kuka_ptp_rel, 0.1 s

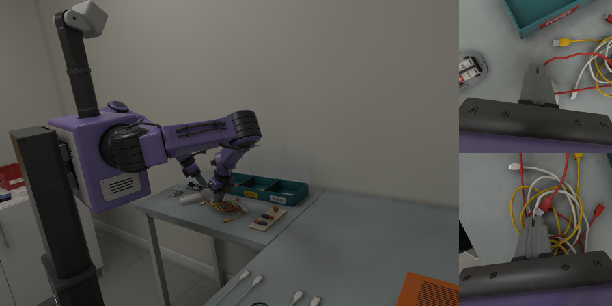R joints 94 29 58 100 91 41 -37, 469 -12 46, 3 44 -90, 100 -5 0, 2. L joints 103 45 50 112 51 48 42, 520 160 60, 38 -17 -91, -42 -91 0, 1. Torso joints 761. Base. Camera -226 -1012 573, 59 76 -26, 76 -64 -12

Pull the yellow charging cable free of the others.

R: PTP_REL {A1 0.01, A2 -0.04, A3 -0.01, A4 0.00, A5 -0.02, A6 0.00, A7 0.05}
R: GRIP(0.0)
L: PTP_REL {A1 -0.08, A2 -0.07, A3 0.03, A4 -0.17, A5 0.09, A6 -0.09, A7 -0.07}
L: GRIP(0.1)
